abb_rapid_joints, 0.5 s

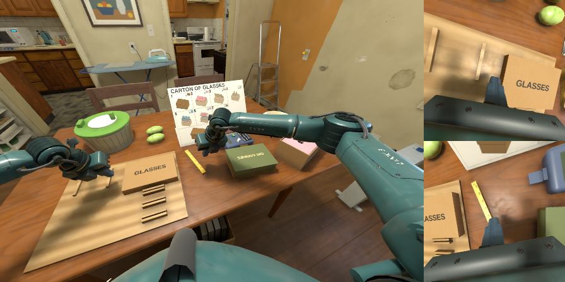R joints 82 29 -91 91 -106 66 52, 540 -56 846, 28 23 -93, 24 -96 -16, 0. L joints 74 68 -85 106 -107 60 52, 502 314 837, 36 -13 -92, 16 -97 20, 0. Torso joints 335. Base. Head -9 40. Camera 113 -14 1273, 76 -12 -64, -16 -99 0
T_ROB_R: MoveAbsJ [81.6,28.7,-91.1,91.2,-106.4,65.8,52.4], vmax, fine, tool0;
T_ROB_R: g_MoveTo 0.0;
T_ROB_L: MoveAbsJ [73.5,67.9,-84.9,105.5,-106.7,60.3,51.9], vmax, fine, tool0;
T_ROB_L: g_MoveTo 0.0;
Set_torso [335.5];
Set_base [0.0,0.0,0.0];
Set_head [-9.4,39.9];

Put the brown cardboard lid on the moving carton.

T_ROB_R: MoveAbsJ [79.2,10.9,-91.0,79.2,-111.7,65.2,63.6], vmax, fine, tool0;
